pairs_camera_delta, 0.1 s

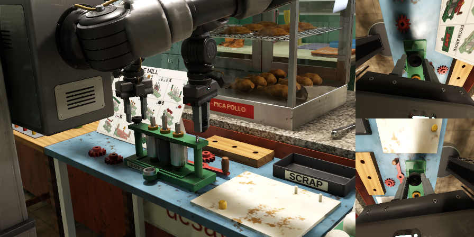R 66 19 1177, 5 95 30, -53 28 -80, 32. L -132 -5 1366, 4 95 29, 86 -19 48, 43. Base. Camera 557, -5 -95 -30

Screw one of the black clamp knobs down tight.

R: position x=-12 y=+0 z=+7 rotation rx=+0.0 ry=-0.1 rz=+0.2 grip=-10 | L: position x=+0 y=+0 z=+0 | base forward=+0 left=+0 turn_left=+0.0
